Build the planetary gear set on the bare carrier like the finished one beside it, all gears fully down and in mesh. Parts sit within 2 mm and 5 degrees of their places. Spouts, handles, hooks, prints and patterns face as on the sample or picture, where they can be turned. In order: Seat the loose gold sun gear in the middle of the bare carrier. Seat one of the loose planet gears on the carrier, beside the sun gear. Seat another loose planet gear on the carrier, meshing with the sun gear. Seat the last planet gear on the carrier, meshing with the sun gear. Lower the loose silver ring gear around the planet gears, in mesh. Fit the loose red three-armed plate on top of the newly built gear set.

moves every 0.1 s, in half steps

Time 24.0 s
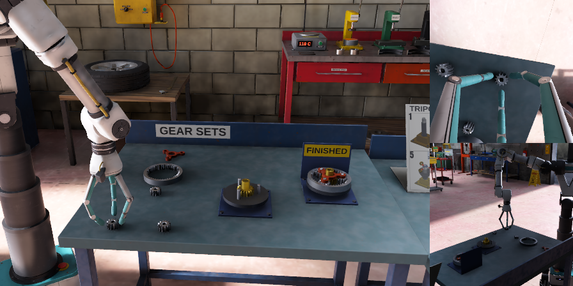C524 R429661490500600500409500542045t500471699i525514699m474515699e400510457

R498516501
R496508501
hold
hold
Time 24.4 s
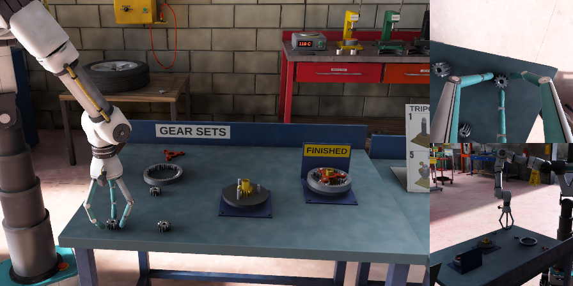C524 R429663490500600500408500540045t500471699i525514699m474515699e401512456

hold
Rt500503500i498498500m502499500
Rt500505500i496497500m504498500
hold
Rt500505500i496498500m504498500
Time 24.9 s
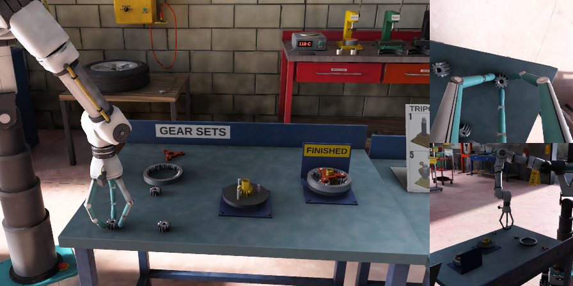C524 R428663490500600500408500540036t500476699i521512699m478513699e401512456

Rt500505500i496498500m503498500
Rt500505500i496498500m503498500
Rt500505500i496498500m503498500
Rt500499500i500500499m503498501
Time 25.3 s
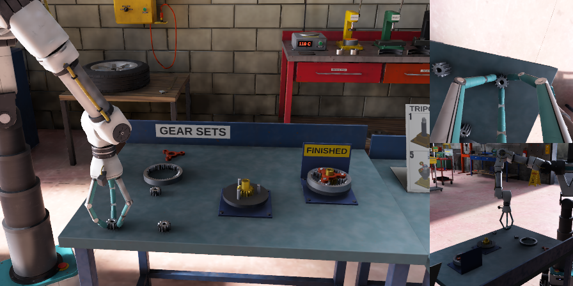C524 R428663490500600500408500540030t500480700i518511700m481511699e401512456

Rt500503499i496497499m502498500
Rt500508497i490493496m509495497
Rt500514495i483490494m514492494
Rt500515495i482489493m516491493
R499494503i483489494m515491494
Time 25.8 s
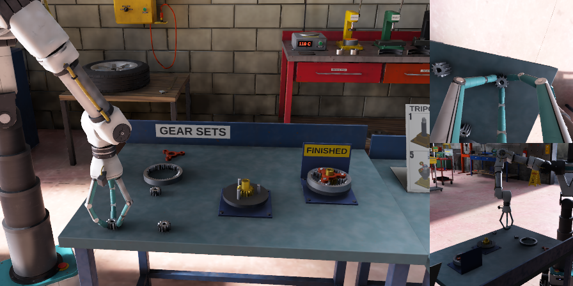C524 R428663490500600500408500540026t500482698i517511699m483511699e401512456

R500480504
R506464504
R521442509500498500500
R540428515500494500500
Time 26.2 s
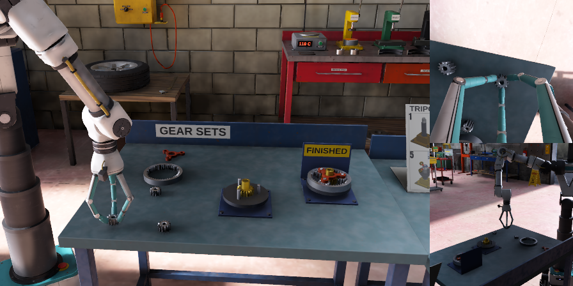C524 R430659490500600500408500540026t500482698i517511699m483511699e400509457

R568422522500492500500
R590428530500492500500
R609438534502492499500
R618450537502490499500
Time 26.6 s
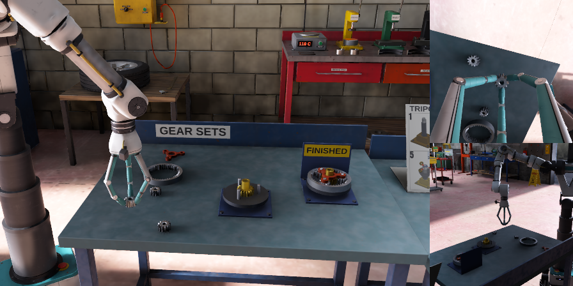C524 R444647494500600500407500536026t500482698i517511699m483511699e399506457

R622456535500490500500
R623460537499490498500
R617462538499492498500t500513497i484488494m515490495
R610464536499492498500
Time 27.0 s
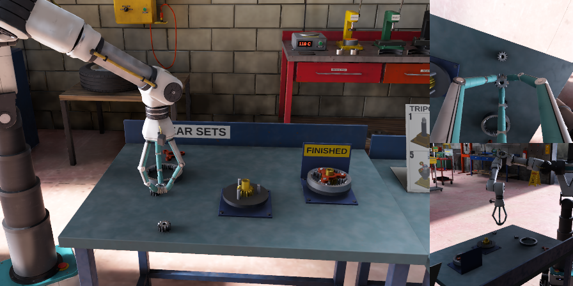C524 R465640500500600500404500530026t500482699i517510699m483510699e403520456

R603464530499492498500e513708500
R596466524499494498500e517722523
R595466524499494498500
R601466530499494498500
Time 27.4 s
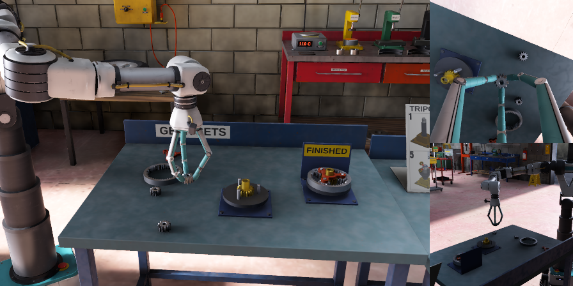C524 R483635504500600501403500526026t500481699i517510699m483510699e406554458

R610462538499492498500
R617460539497490499500
R622458540497490499500
R624462539497490499500
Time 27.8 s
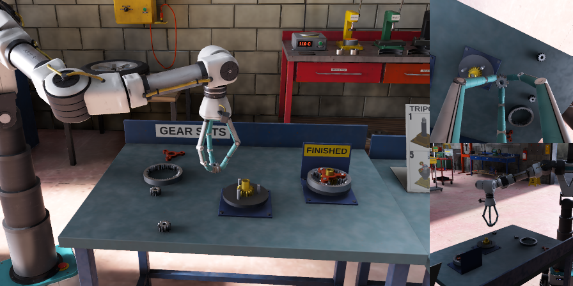C524 R502629510499600501402499521026t500481699i517510699m483510699e420567475

R625468538499490496500
R620494536499490496500
R613524533499490496500
R586556523497490497500
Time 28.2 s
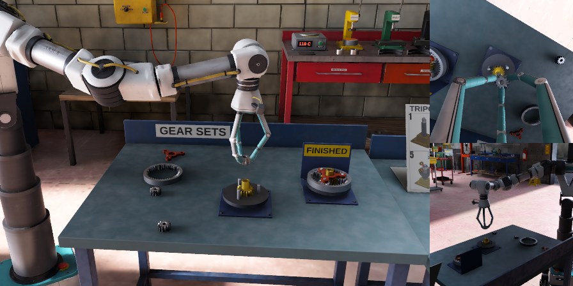C524 R523628517498600501401498515026t500481699i517510699m483510699e436563497

R557574515497490497500
R530574506496492495500
R513564500498492494500
R503546497t500513496i485488494m514490494
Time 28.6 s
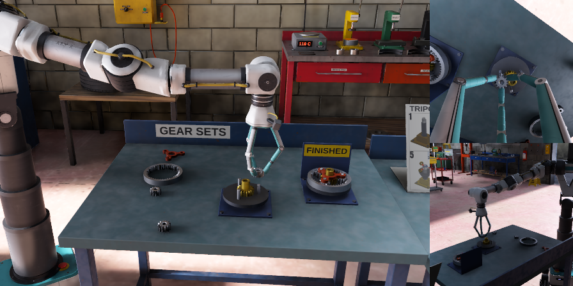C524 R532641519499600500401499510026t500481699i517510699m483510699e442560511

R497530497
R494514500499498498500
R494504500
hold
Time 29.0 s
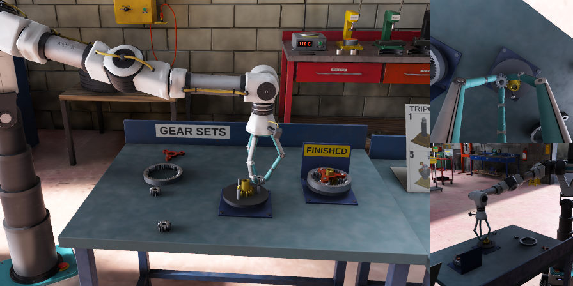C524 R532645519500600500400500508026t500481699i517509699m483510698e442561513

hold
hold
hold
R490498502
R489504500500502500500
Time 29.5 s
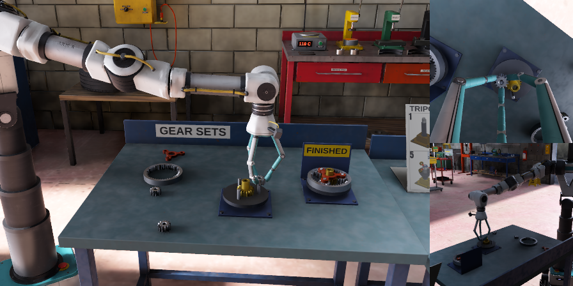C524 R532646519500600500400500508026t500481699i517509699m483510698e442561513

R489508500
R492508501
R493508503499502498500
R492508501
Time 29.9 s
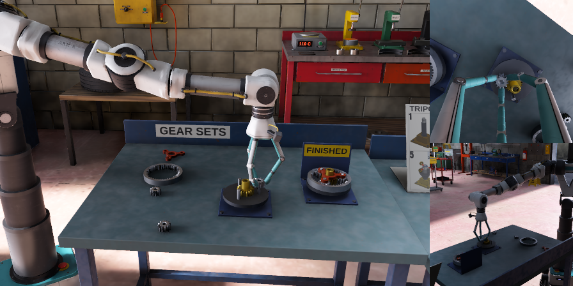C524 R532648519500600500400500509026t500481699i517510699m483510698e443560514

R489510500
R491508499
R492508501
R492508501
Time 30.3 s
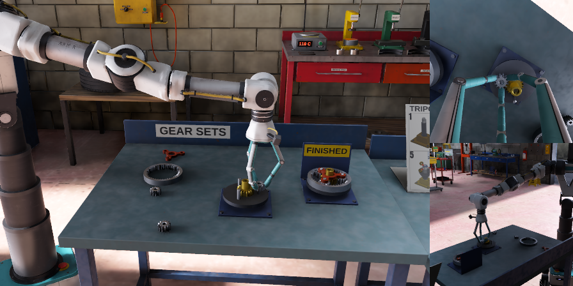C524 R532651519500600500400500510026t500481699i517510699m483510698e442561515

R492508501m514489495
R491508499
R491506499
R489508500
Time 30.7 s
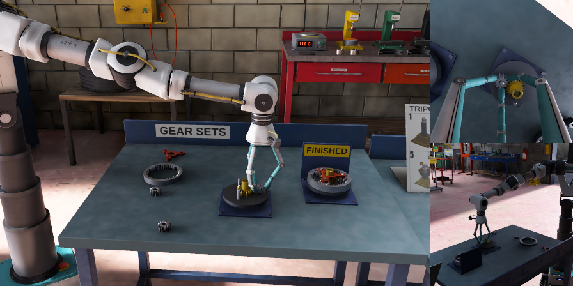C524 R532653519500600500400500510026t500482699i516511699m482510699e443560517

R489508506500500500500e506484517
R488508502e503494507
R490504502500502500500e499498503
R487502500t500513496i486486494
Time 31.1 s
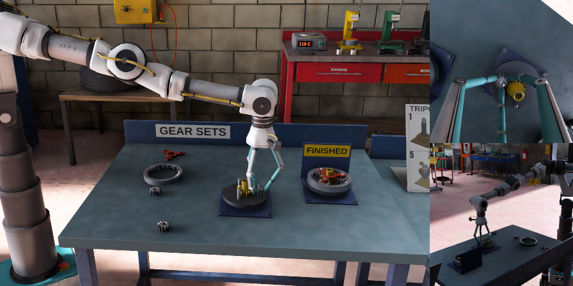C524 R533655519500600500401500510026t500482699i517511699m483511699e444559519

hold
hold
hold
R489496500t500511496i488488495m512490495e503488501
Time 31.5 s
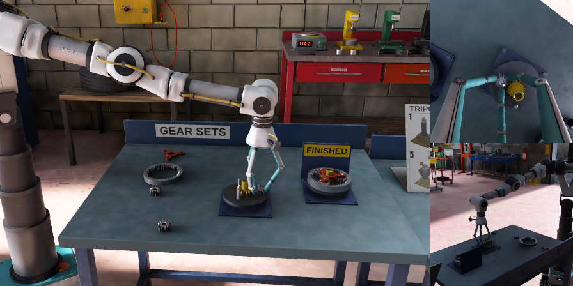C524 R532655519500600500401500510026t500482699i517511699m482510699e443560519

Rt500505498i495495498m505496498e504484500
R489492500t500499500i501500500m499500500
R491486499i501500500m499500500
R489472500t500498500i501500500m499500500
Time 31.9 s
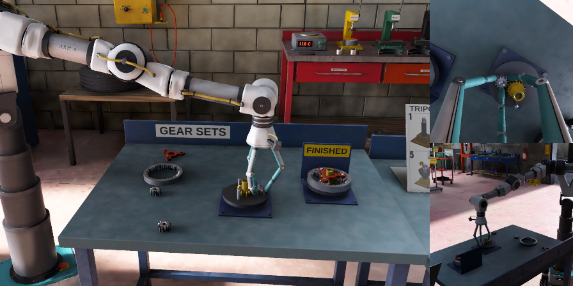C524 R533654518500600500401500510030t500481699i518513699m480512699e444558519

R489452500t500498500i502500500m499500500e488528474
R485426499t500495500i504501500m497501500e481528454
R478404498501498497500t500492501i507502500m494502500e484510435
R463386492502496499500m495502500
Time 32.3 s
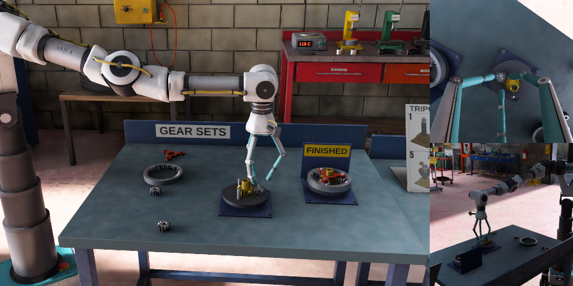C524 R532642518501600499401501510042t500473699i523514699m476514699e441564512

R449380483503494501500i503501500m498501500
R422404467501494502500
R398438455501494502500
R380486447501494502500
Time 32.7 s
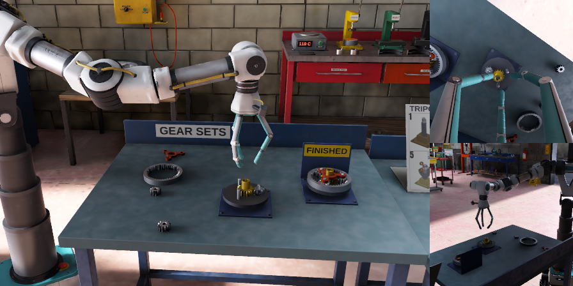C524 R519628512501600499400501507045t500472700i525515699m475514699e433566493

R375520444e409528378
R375544444501496502500e405514384
R378552443501496502500e403494389
R378552443501494502500e409446387
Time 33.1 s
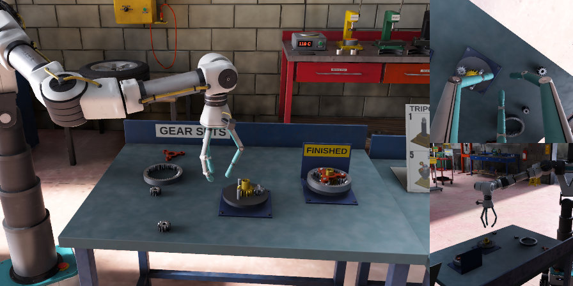C524 R498635503501600499400501504045t500472700i525515699m475514699e416568472

R378552443503494501500e419392392
R377552446501494502500e438328408
R380554449503494501500
R390552451
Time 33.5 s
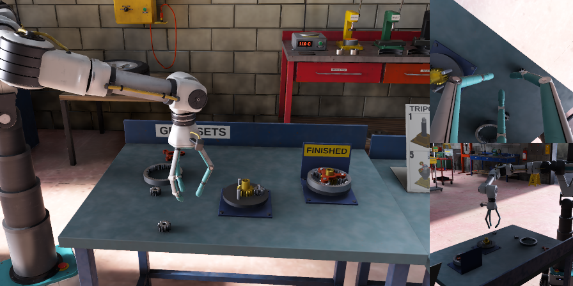C524 R478645494501600499400501500045t500472700i525515699m475514699e405543455

R405550457503496501500
R424542462
R442536470501496502500
R463528480
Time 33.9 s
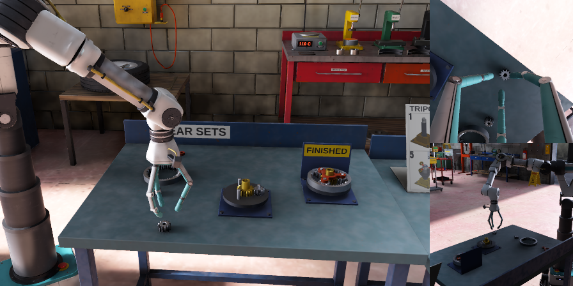C524 R466653488500600500400500498045t500472700i525515699m475514699e404522456

R477522489500498500500
hold
R494506500
hold
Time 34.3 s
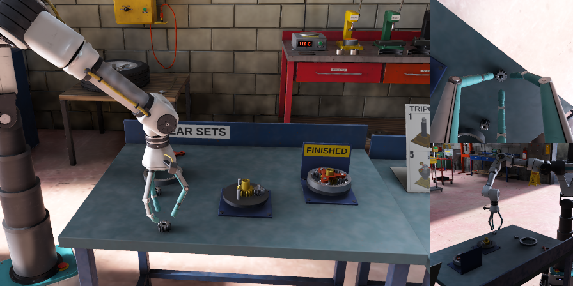C524 R464655487500600500400500497045t500472700i525515699m475514699e404522456

hold
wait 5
R497496499
hold
hold
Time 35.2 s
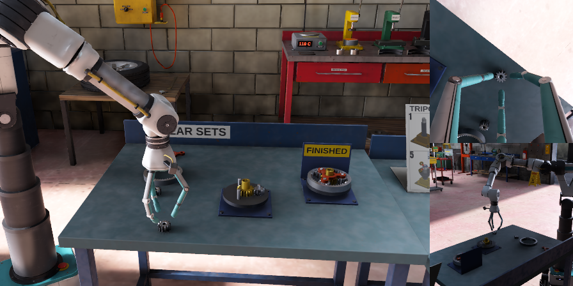C524 R464655487500600500400500497045t500472700i525515699m475514699e404522456

hold
R499512503
R499526503
R499536503
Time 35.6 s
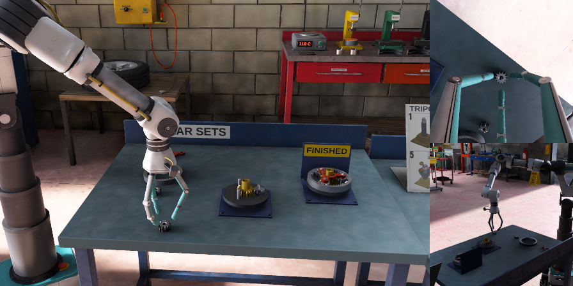C524 R464658487500600500400500497045t500472700i525515699m475514699e404525456

R500536500500498500500
R498526501
R496518501
hold
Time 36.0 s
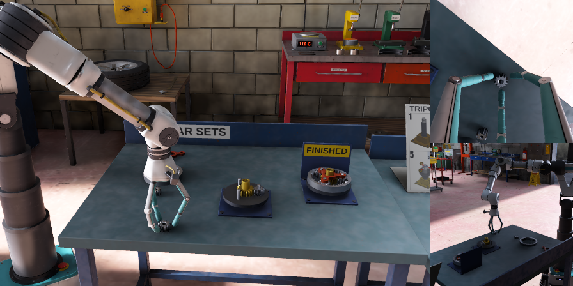C524 R464663487500600500400500496045t500472700i525515699m475514699e404531455

hold
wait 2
Rt500505500i496497500m504498500
hold
Rt500505500i496497500m504498500
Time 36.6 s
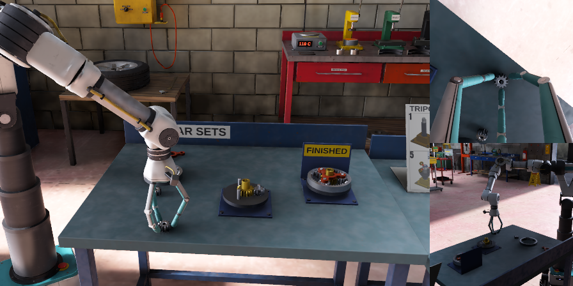C524 R464663487500600500400500496038t500476700i522513699m478513699e404531455

Rt500505500i496498500m504498500
Rt500505500i496498500m504498500
Rt500506500i496498500m504498500
Rt500502500i499499500m501499500
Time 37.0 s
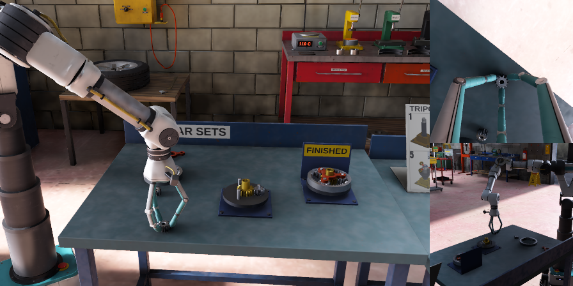C524 R464663487500600500400500496030t500480700i519511700m481512700e404531455

Rt500506498i493495498m507495498
Rt500511496i486491495m514491495
Rt500514495i482489493m518489493
R499488503
R501472504m516490494
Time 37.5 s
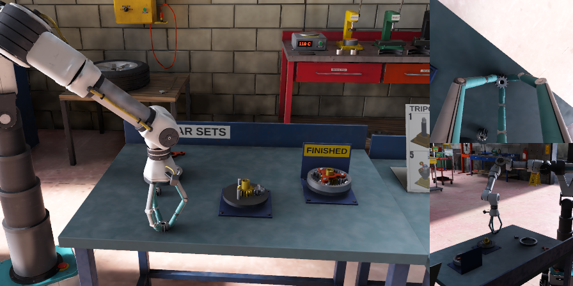C524 R464663487500600500400500496026t500482699i517511699m483511699e404531455

R514450510
R535432519500502500500i484489494
R562426534500504500500
R590434545500506500500
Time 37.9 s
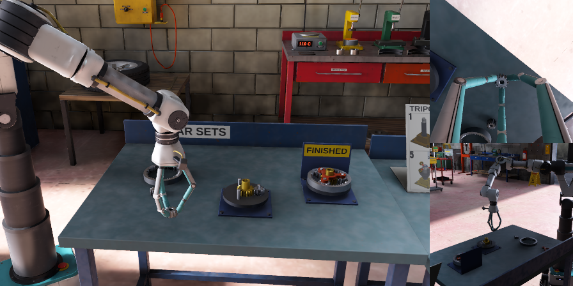C524 R471652490500600500400500497026t500482699i517511699m483511699e404529455

R604448551500508500500
R608462549500510500500
R607470552
R612474560497508499500
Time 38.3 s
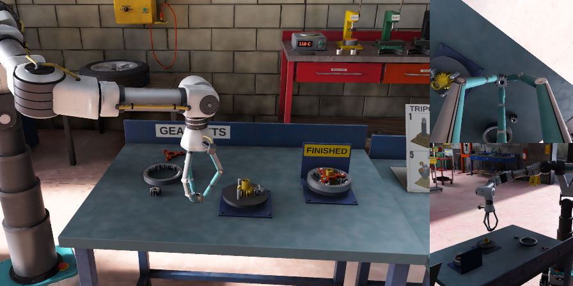C524 R490646498499600501400499502026t500482699i517511699m483511699e407560460

R618476565497506499500
R613478562497508499500
R601482554
R580490543497506499500
